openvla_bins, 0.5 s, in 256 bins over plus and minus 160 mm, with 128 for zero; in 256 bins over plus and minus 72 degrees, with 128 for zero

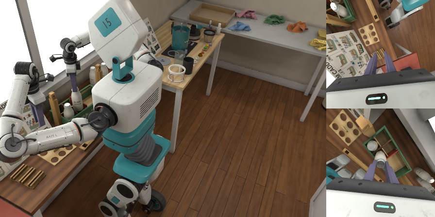R -488 -116 1578, -7 76 65, -22 -65 73, 31. L -530 55 1229, -7 77 64, 73 47 -49, 26. Base. Camera 1184, 6 -77 -64

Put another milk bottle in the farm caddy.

125 165 158 128 128 128 42 128 128 128 128 128 128 51 128 128 128
